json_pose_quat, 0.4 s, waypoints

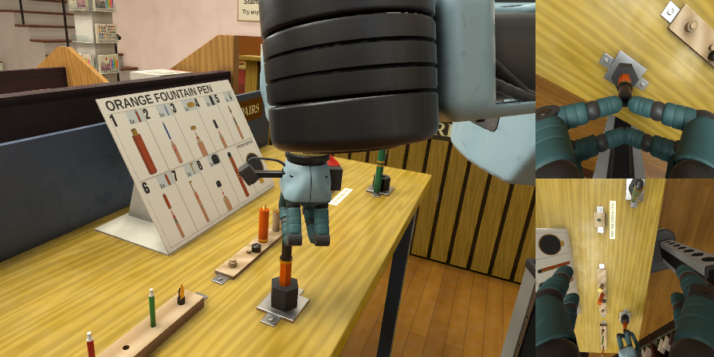R 250 -299 330, 0 0 -100, -97 26 0, 112, tips 19 -66 131, 19 66 131, -19 66 131, -19 -66 131. L 339 89 100, 0 1 -100, 25 -97 -1, 4, tips 19 10 107, 19 -10 108, -19 -5 106, -19 5 106. Base. Camera 305 626 397, 15 -93 -34, -98 -17 4
{"right": {"position": [0.250, -0.299, 0.330], "rotation": [0.000, 0.609, -0.793, 0.000], "gripper": 0.112, "thumb": [0.019, -0.066, 0.131], "index": [0.019, 0.066, 0.131], "middle": [-0.019, 0.066, 0.131], "ring": [-0.019, -0.066, 0.131]}, "left": {"position": [0.339, 0.089, 0.100], "rotation": [0.004, -0.992, -0.126, -0.001], "gripper": 0.004, "thumb": [0.019, 0.010, 0.107], "index": [0.019, -0.010, 0.108], "middle": [-0.019, -0.005, 0.106], "ring": [-0.019, 0.005, 0.106]}, "base": [0.000, 0.000, 0.000]}

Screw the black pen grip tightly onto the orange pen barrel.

{"left": {"position": [0.343, 0.106, 0.099], "rotation": [0.002, -0.931, 0.364, 0.000], "gripper": 0.000, "thumb": [0.019, -0.003, 0.096], "index": [0.019, 0.010, 0.089], "middle": [-0.019, 0.013, 0.089], "ring": [-0.019, -0.012, 0.090]}}
